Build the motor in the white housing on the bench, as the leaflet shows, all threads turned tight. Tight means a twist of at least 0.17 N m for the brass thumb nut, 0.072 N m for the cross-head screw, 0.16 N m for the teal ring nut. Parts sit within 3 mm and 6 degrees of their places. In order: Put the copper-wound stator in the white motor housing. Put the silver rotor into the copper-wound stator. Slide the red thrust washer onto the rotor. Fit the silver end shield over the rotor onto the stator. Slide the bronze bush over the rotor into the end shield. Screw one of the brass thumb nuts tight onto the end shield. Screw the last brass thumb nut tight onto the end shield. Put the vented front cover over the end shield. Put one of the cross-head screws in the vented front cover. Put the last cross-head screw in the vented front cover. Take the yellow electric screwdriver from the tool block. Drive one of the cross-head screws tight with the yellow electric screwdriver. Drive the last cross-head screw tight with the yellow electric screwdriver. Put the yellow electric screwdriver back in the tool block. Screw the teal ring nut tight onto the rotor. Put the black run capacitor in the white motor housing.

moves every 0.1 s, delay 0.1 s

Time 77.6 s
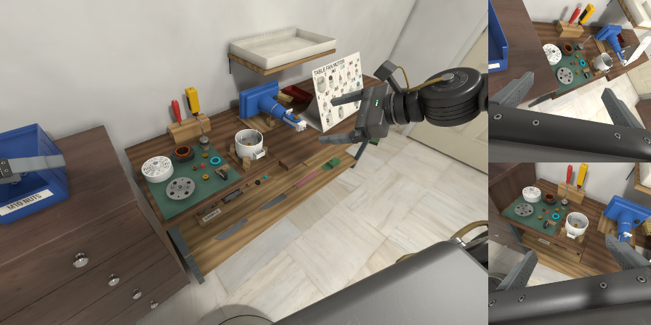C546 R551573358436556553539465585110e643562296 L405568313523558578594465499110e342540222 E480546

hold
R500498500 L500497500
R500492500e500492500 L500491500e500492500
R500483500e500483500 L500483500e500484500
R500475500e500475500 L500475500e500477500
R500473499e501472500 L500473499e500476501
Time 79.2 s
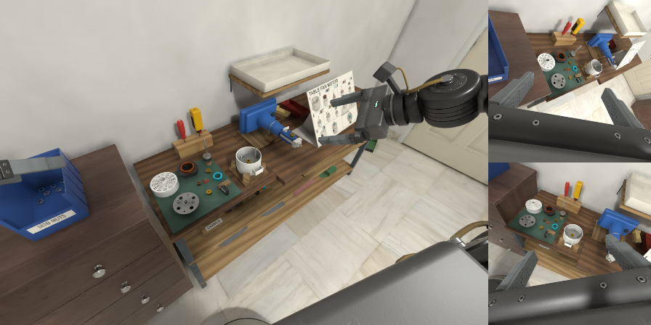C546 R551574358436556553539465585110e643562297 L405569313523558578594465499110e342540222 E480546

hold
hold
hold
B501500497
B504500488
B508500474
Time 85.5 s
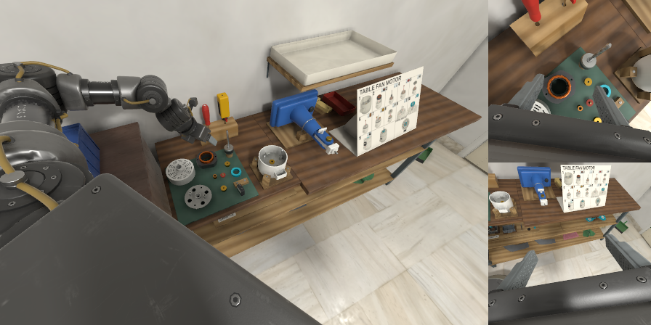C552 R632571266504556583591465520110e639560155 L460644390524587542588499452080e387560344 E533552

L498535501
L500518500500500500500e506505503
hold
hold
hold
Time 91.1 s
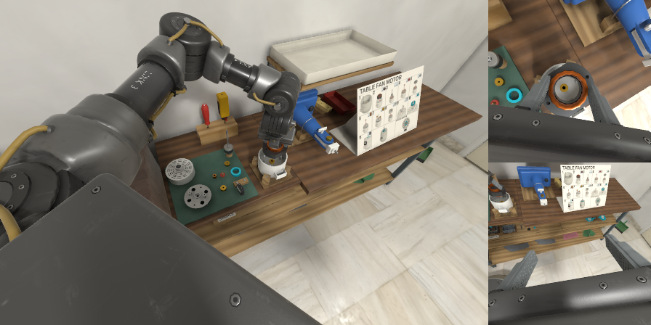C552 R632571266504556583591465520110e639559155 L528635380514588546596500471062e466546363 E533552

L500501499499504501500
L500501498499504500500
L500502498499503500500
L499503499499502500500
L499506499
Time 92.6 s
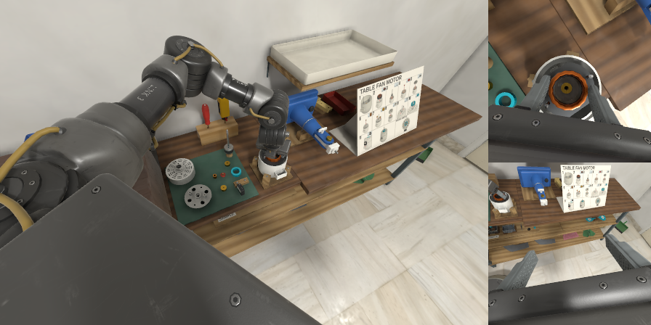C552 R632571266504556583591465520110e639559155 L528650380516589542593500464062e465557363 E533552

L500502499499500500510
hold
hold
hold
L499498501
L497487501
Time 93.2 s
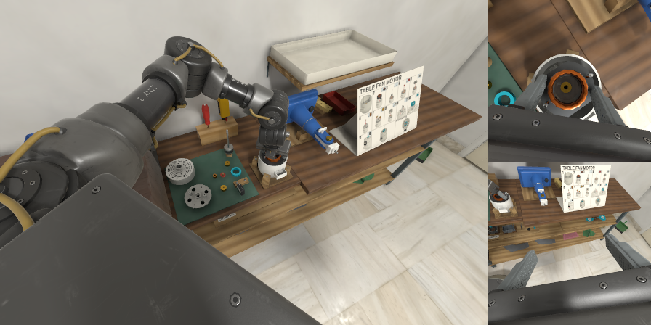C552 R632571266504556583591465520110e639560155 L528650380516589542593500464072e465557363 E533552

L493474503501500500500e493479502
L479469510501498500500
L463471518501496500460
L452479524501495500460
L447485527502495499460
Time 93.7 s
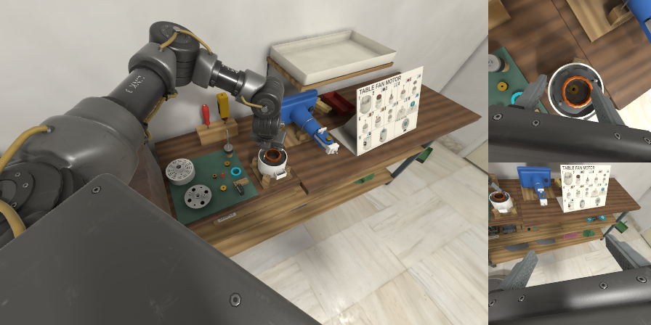C552 R632571266504556583591465520110e638560156 L520641383515589543594500467072e457550365 E533552

L445491527502495499460
L445492526502495499473e447493497
L447491526502495500500e451492494
L449491524502495500500
L458495520501496500500
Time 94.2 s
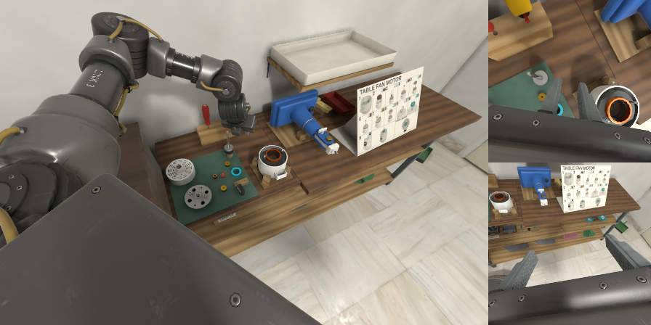C552 R632571266504556583591465520110e639560155 L498636395513587547596500474026e432546364 E533552

L469499514501497500500
L484501508
hold
hold
hold
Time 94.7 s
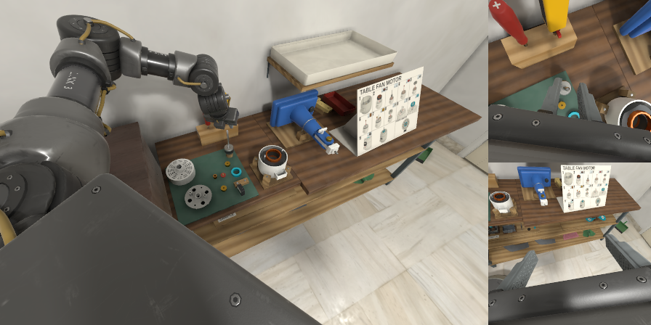C552 R632571266504556583591465520110e639560155 L482634402511587549598500479026e420546361 E533552

L500500500
L499505500
L500513501
L500519500
L501521500
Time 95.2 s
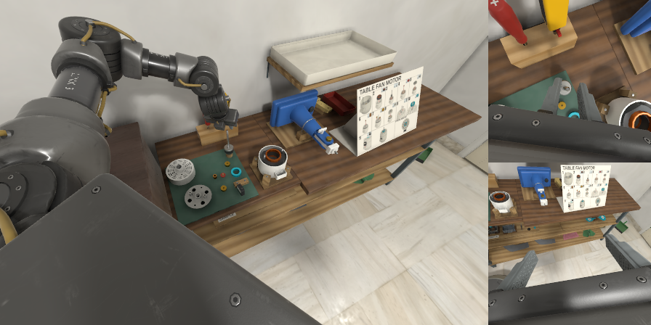C552 R632571266504556583591465520110e639560155 L482636402510587549598500479026e420548362 E533552

L500522500
L500521500
L500516500
hold
hold
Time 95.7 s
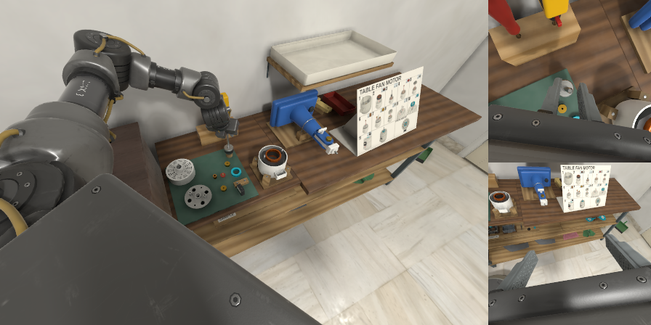C552 R632571266504556583591465520110e639560155 L482646402510587549598500479026e422553362 E533552

hold
L500500499500499500474
L499500500
hold
hold
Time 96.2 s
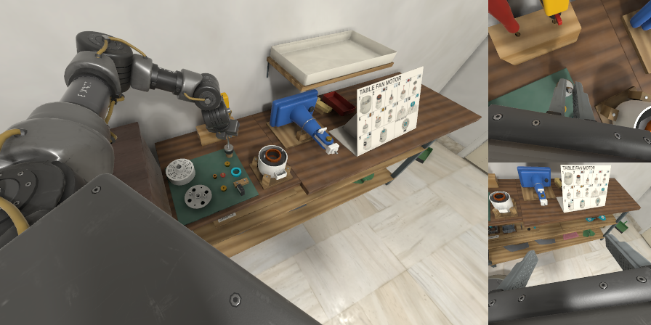C552 R632571266504556583591465520110e639560155 L482647402510587549598500480008e422554362 E533552

hold
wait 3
L500487500
L502474499500501500500
L508458497500502500500e499476499
L515453492500504500500e504472500
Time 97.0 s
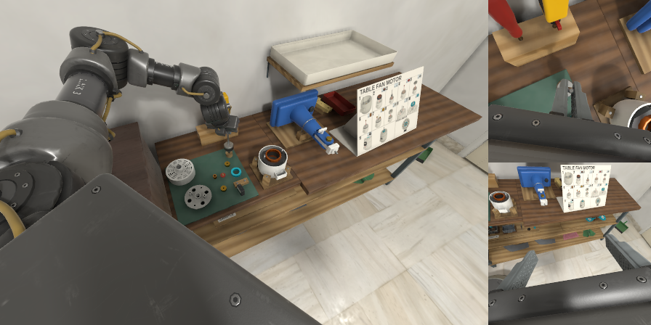C552 R632571266504556583591465520110e639560155 L482641402510587548598500479008e421551362 E533552

L528455486501507500500e514472502
L540464480501510500500
L547474477500512500500
L550478476500513500500
L550480475500513499500
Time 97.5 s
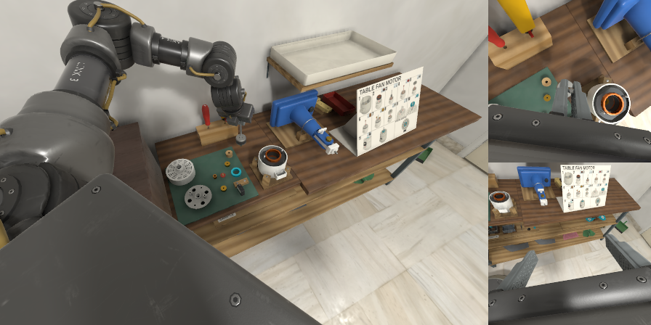C552 R632571266504556583591465520110e639560155 L496625395516587547594501467008e429541363 E533552

L550480475500513499500e537487502
L550481475500513500500e538484500
L549483476500512500500
L540497479500510500500
L529512485500508500500
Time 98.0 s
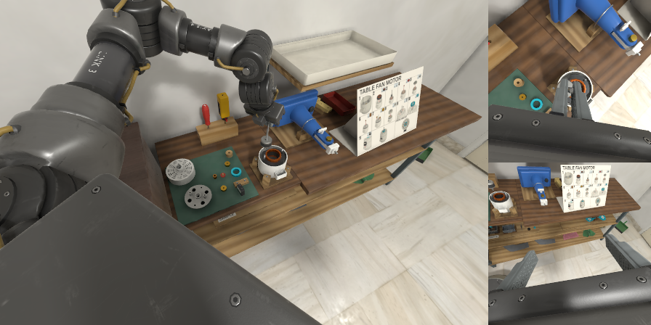C552 R632571266504556583591465520110e639560155 L522615382527587542584500446008e446534364 E533552

L514523492
L505523498
L499515500
hold
L500499499
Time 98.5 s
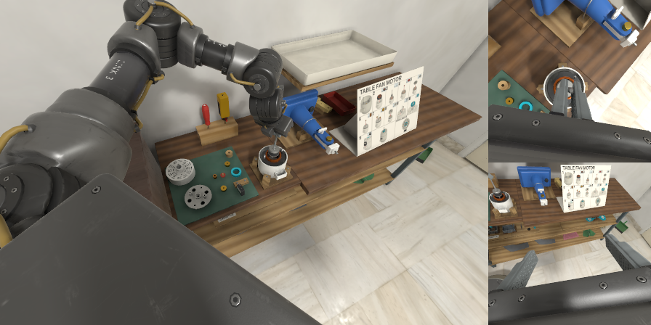C552 R632571266504556583591465520110e639560155 L528624379529587540581500442008e454540364 E533552

hold
hold
L500508499501500499500
L500515499
L499517498
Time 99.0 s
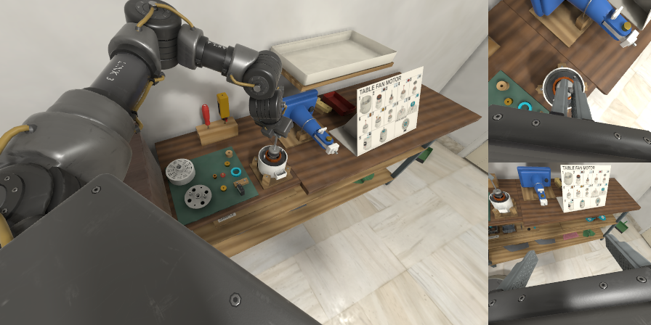C552 R632571266504556583591465520110e639560155 L528625380529587541581500442008e453541365 E533552

L500511500
L500508499
L500507500
L499507499
L499507500
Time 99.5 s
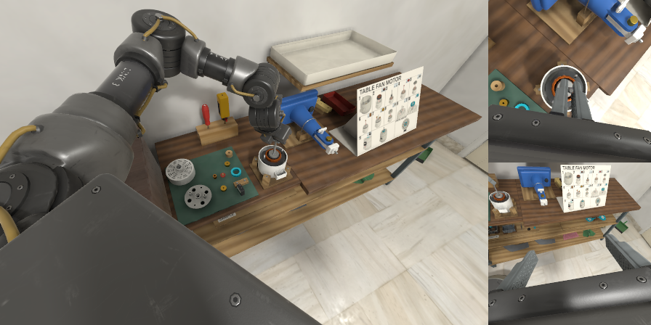C552 R632571266504556583591465520110e639560155 L528631379529586541581500442008e454545365 E533552

L500507500
L500506500
Le501500500
hold
hold
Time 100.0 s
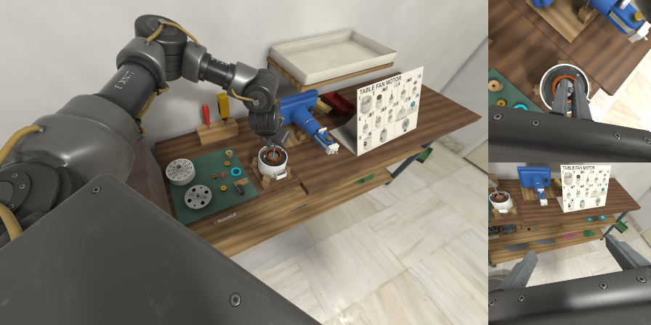C552 R632571266504556583591465520110e639560155 L528635379529586541581500442008e454548365 E533552

hold
L500500500500500500520
hold
hold
hold
hold
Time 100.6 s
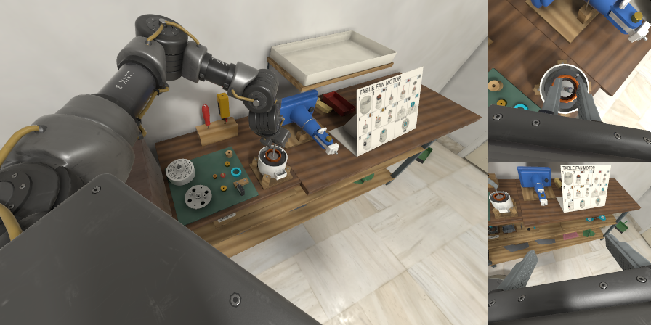C552 R632572266504556583591465520110e639561155 L528635379529586541581500442028e454547365 E533552

hold
L499498500
L499487500
L497473499
L486464498500501499500
L472466495500502499500
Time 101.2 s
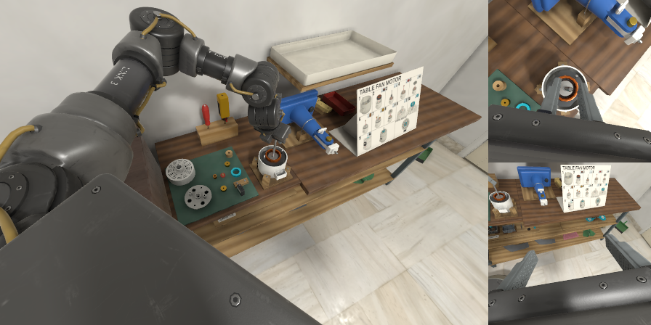C552 R632572266504556583591465520110e639561155 L527628379529586541581500442028e453544365 E533552

L457484494501503500500e454488498
L450507493501503500506e449504497
L448526493501503500500e447519496
L450533494500503499500e443527493
L453536493501503499500e444531490
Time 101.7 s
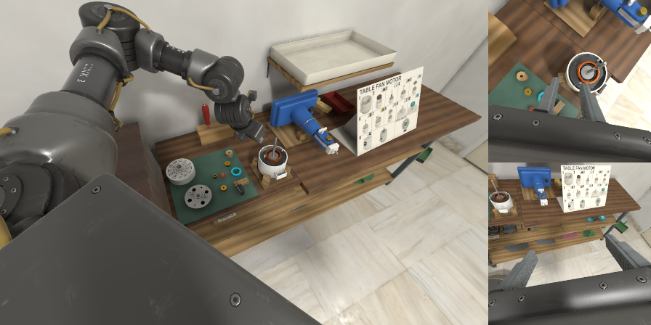C552 R632571266504556583591465520110e639560155 L507627376532585541578500438034e432542364 E533552

L454538493501503499500e444531485
L456539493501503499500e448530480
L458541494501502499500e452529478
L463545494501502499500e459530478
L469546496501502499500e469525482
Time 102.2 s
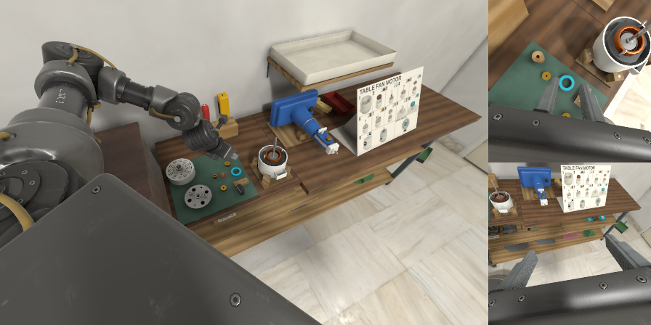C552 R632571266504556583591465520110e639560155 L485646373535584541576500435034e407556357 E533552

L479541497e483521488
L488532499
L497518499
hold
hold
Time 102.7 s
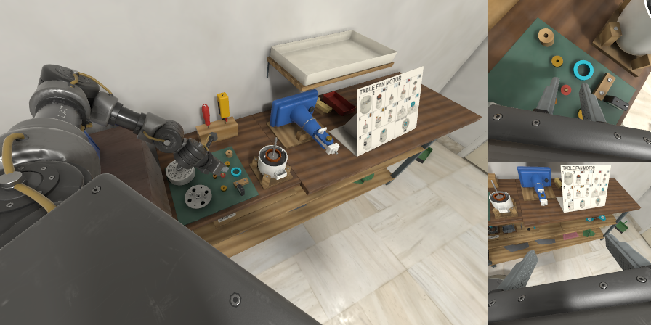C552 R632571266504556583591465520110e639560155 L477662372536584541575500433034e399566351 E533552

L500499500
hold
L500505500
L500514500500501500500
L500521500
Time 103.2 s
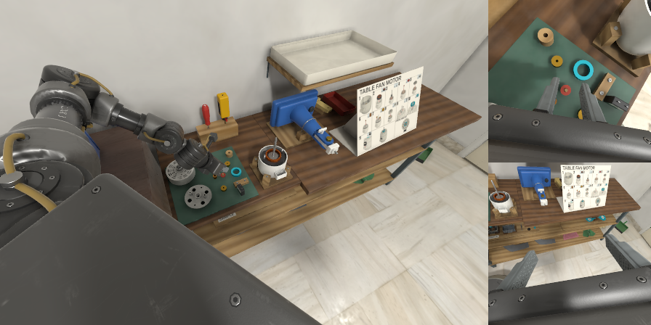C552 R632571266504556583591465520110e639560155 L477663372536584541575500433034e399566351 E533552

L500525500
L500522500
L500519500
L499512500
L500507499
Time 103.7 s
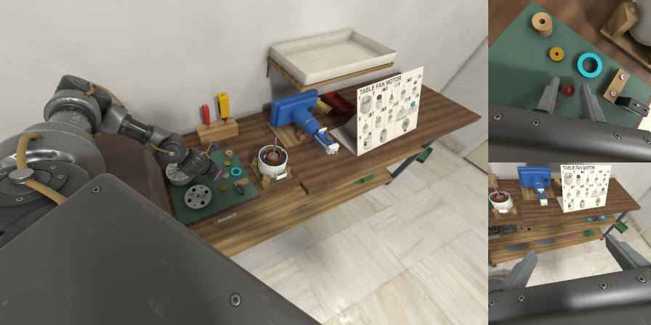C552 R632571266504556583591465520110e639560155 L477673372536584541574500433034e402573352 E533552

hold
hold
L500499500500500500496
hold
L500500500500500500496
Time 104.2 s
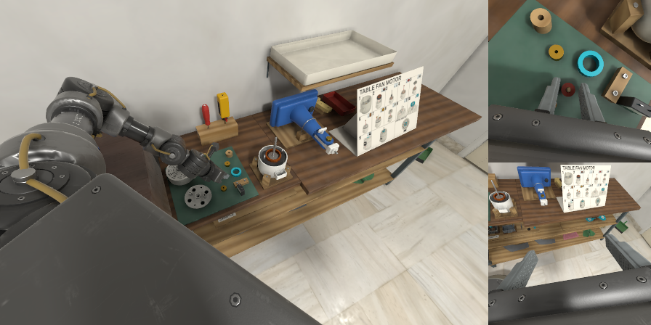C552 R632571266504556583591465520110e639560155 L477675372537584541574500433030e402574352 E533552

L500500500500500500496
L500500500500500500496
L500500500500500500496
L500500500500500500496
L500500500500500500496
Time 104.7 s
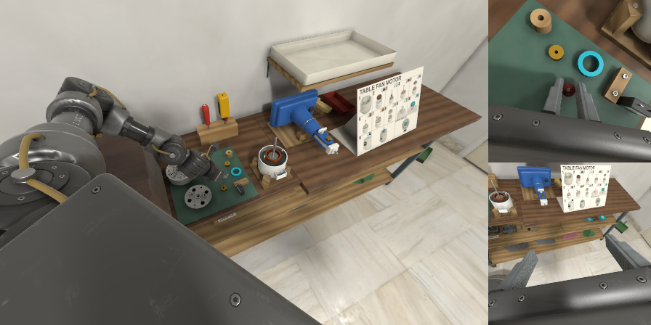C552 R632571266504556583591465520110e639560155 L477675372537584541574500433020e402574352 E533552

L500500500500500500496
hold
L500500500500500500496
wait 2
L500486500
L500471500
L504455501500499500500e492474501
L509448501500498500500e497469505
L519445503500496500500e512469511
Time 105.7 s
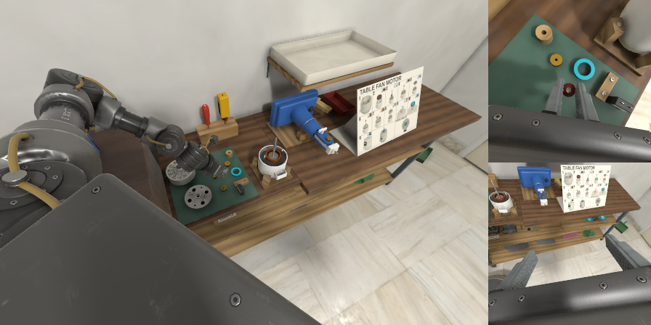C552 R632571266504556583591465520110e639560155 L478663372537584541574500433020e400568351 E533552

L528448505499494500500e526471517
L537453507500492501500e544474525
L542459507500491501500e558474526
L547464507500490501500e571470525
L551468508500489500500
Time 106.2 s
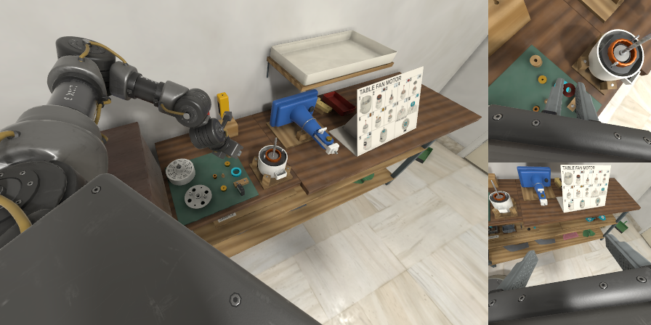C552 R632571266504556583591465520110e639560155 L493640375532584544581500442020e413555359 E533552

L552471508500488501500
L553472508500488501500
L552472508501488501500
L550474507501489500500
L539485505500492500500
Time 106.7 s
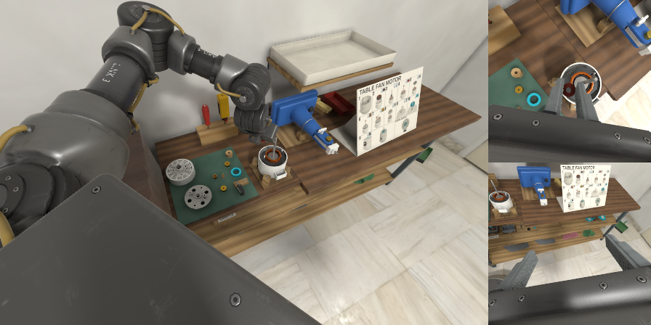C552 R632572266504556583591465520110e639561155 L518626379522584550591501458020e449542365 E533552

L525496503500495500500
L511502502
L503501501500499499500
hold
hold
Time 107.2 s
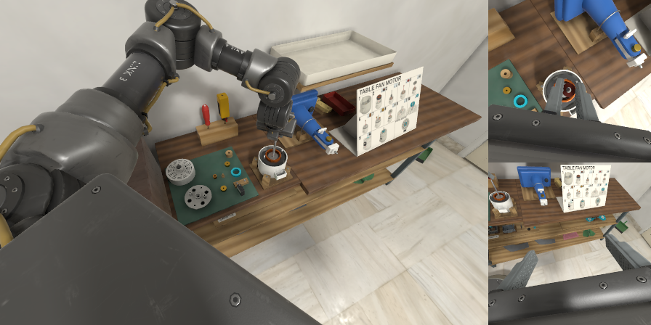C552 R632572266504556583591465520110e639561155 L528624380519584551594500465020e463540363 E533552

hold
L500504500
L500508501
L499510501
L500511500
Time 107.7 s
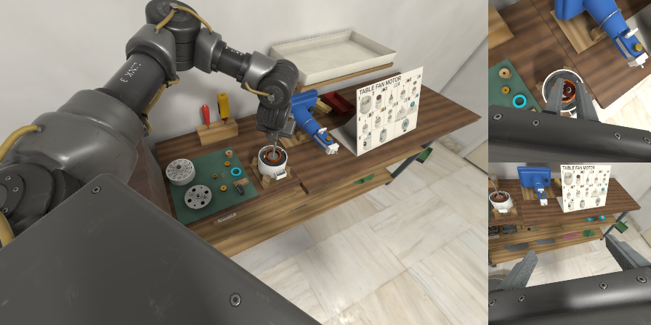C552 R632572266504556583591465520110e639561156 L528626380519584551594500465020e463541363 E533552

L500518500
L500526500e505516501
L500533500
L500535500
L500536500
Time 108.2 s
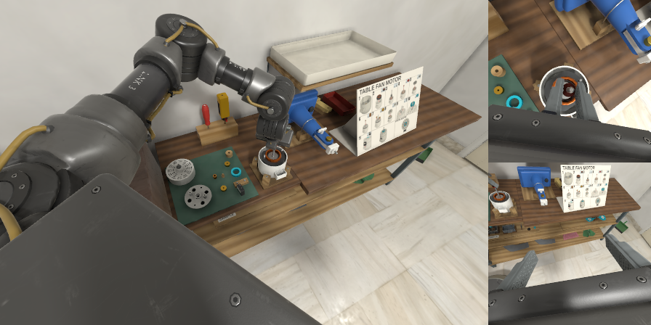C552 R632571266504556583591465520110e639561156 L528637380519584551594500465020e464547364 E533552

L500534500
L500525500
L500516499
L500507499
hold
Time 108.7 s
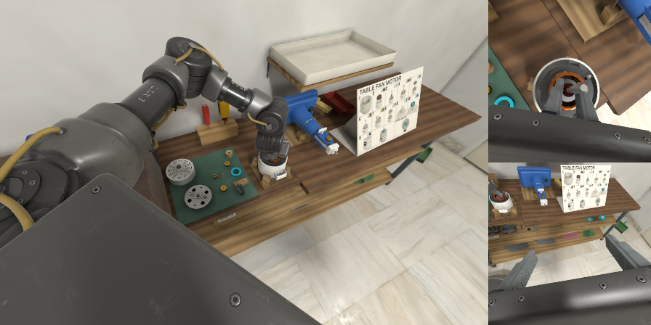C552 R632571266504556583591465520110e639561155 L528650380519584551594500465020e465557363 E533552

hold
L500500500500500500510
L500500500500500500507
hold
hold
hold
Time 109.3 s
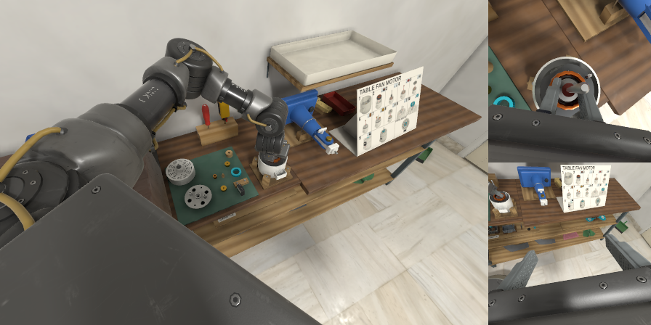C552 R632571266504556583591465520110e639561155 L528650380519584551594500465027e465558363 E533552

hold
L499497500
L499486500
L500472500
L500456500e499466501
L498447499500499500500
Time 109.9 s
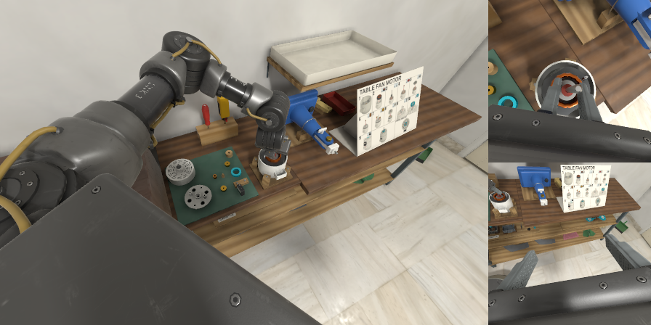C552 R632571266504556583591465520110e639561155 L528643380520584551593500464027e465555363 E533552

L496441499500498501500
L493440498499496501500e498446494
L488441496499494501500e500434488
L483445494499492501500e499432484
L474459489498487501500e497445484
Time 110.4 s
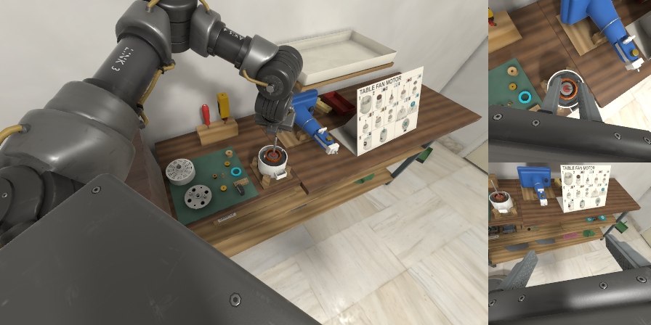C552 R632571266504556583591465520110e639560155 L525615378516584552595500470027e464530361 E533552

L466476485497483501509e498459486
L460500483496480501500e500481492
L459517484496480501500e504493496
L459529484496480501500e507501499
L459531483496480500500e505507502
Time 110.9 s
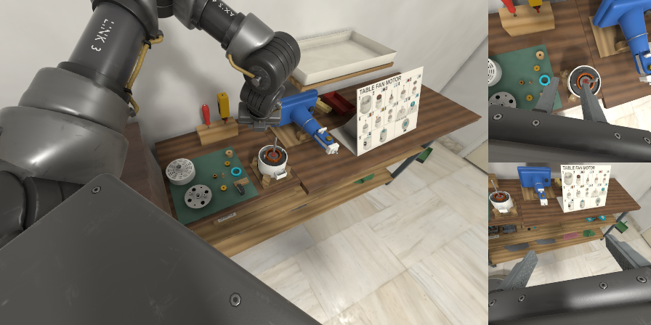C552 R632571266504556583591465520110e639561156 L508610372501587550600500498036e463514356 E533552

L460531482496480500500e502514505
L460530482496480500500
L460531482497480500500
L460531482497480499500
L460531482497480499500
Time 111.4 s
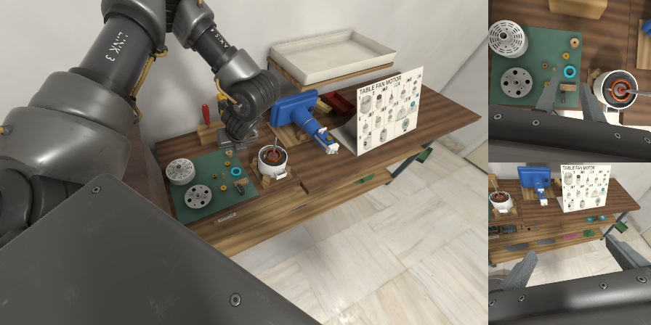C552 R632571266504556583591465520110e639560156 L488625363486589542595500531036e464520359 E533552

L461530482497480498500
L460531481496480498500
L460531481496480498500
L461530482497481498500
L462531481498481498500
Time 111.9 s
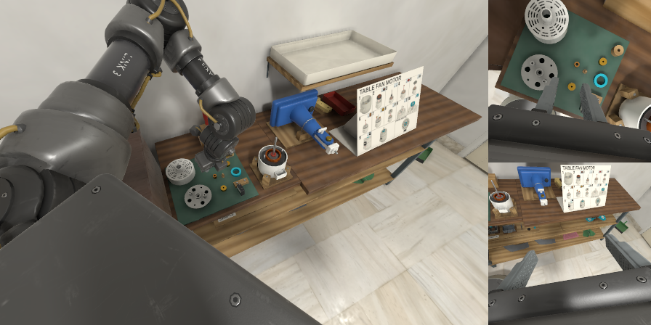C552 R632571266504556583591465520110e639560155 L469640354476592531579500561036e456533363 E533552

L463533482498481498500
L465536482497482498500
L474534487498487498500
L485529493499492499500e483529500
L494517497e490519501
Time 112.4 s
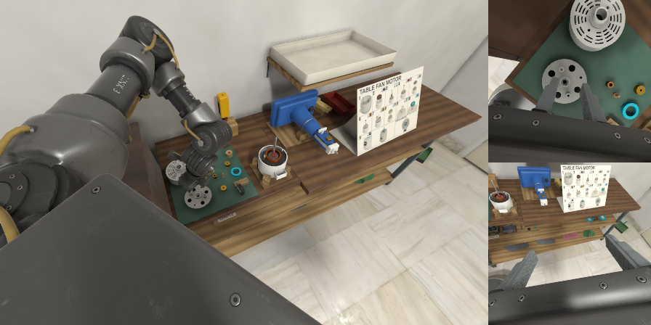C552 R632571266504556583591465520110e639560155 L453657346472594521560500580036e444549365 E533552

hold
L500500500
hold
hold
hold
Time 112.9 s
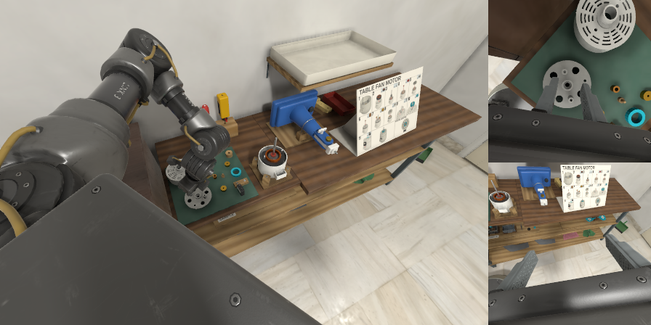C552 R632572266504556583591465520110e639561156 L452660346472594520558500581036e441554365 E533552

L500509500
L501518500e496520499
L501525500e493528498
L500525501
L499521501
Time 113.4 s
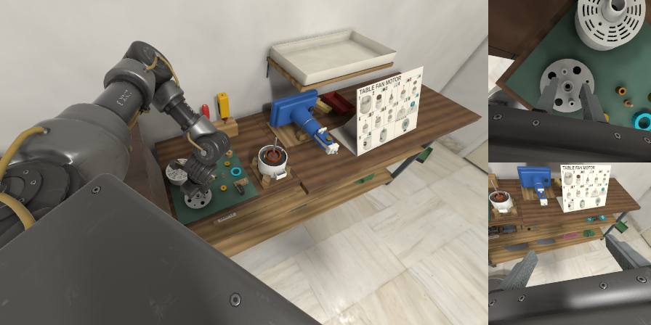C552 R632571266504556583591465520110e639561156 L452667346472594520558500581036e440560365 E533552

L500516500
L500509499
L501504499
hold
L500500500500500499495
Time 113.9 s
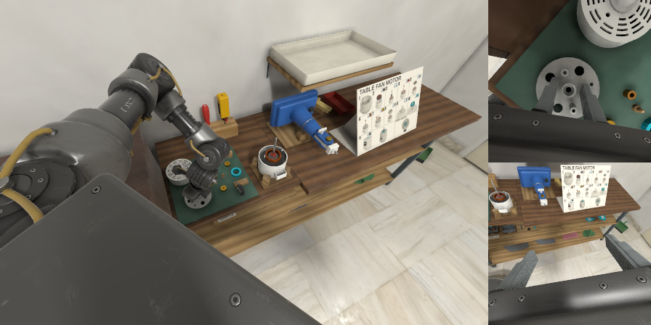C552 R632571266504556583591465520110e639561156 L452672346472594520558500581036e440566364 E533552

hold
L500500500500500500495
L500500500500500500495
hold
L500499500500500500495
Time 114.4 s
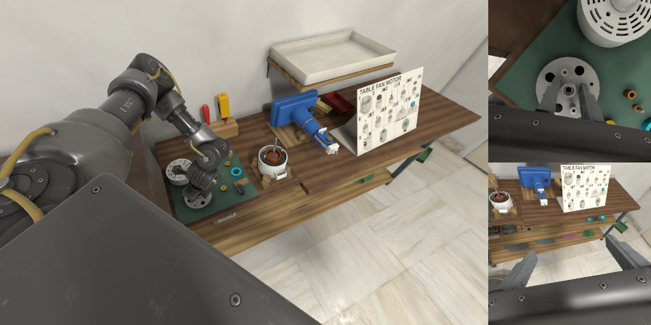C552 R632571266504556583591465520110e639561155 L452672346472594520558500581030e440566364 E533552

L500500500500500500495
hold
hold
L499500500500500500495
hold
L499500500500500500495
L500500500
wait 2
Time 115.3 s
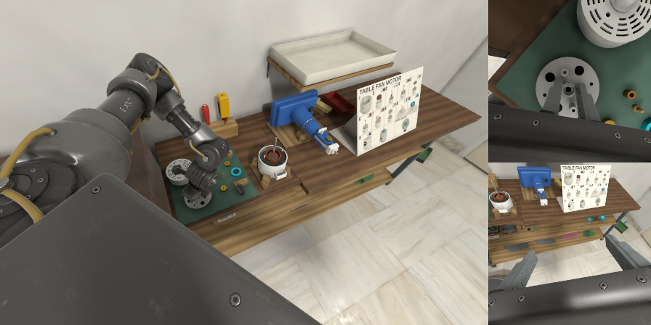C552 R632571266504556583591465520110e639561155 L452672346472594520558500581023e439566364 E533552

L502488501500502500504
L506475503500503500500
L516463507500508500500
L526459512500513501500
L534459515500517501500e522465504
L536463517500518500500e520468502
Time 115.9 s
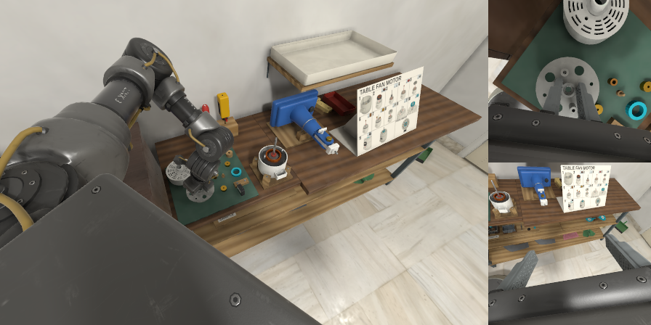C552 R632571266504556583591465520110e639561155 L458660349475594523566500575023e442557365 E533552

L536467517500519500500e516470500
Re499498498 L536469517500519500500e515472498
L536469517500519500500e512471498
L537469517500519499500
L537467517500519499500
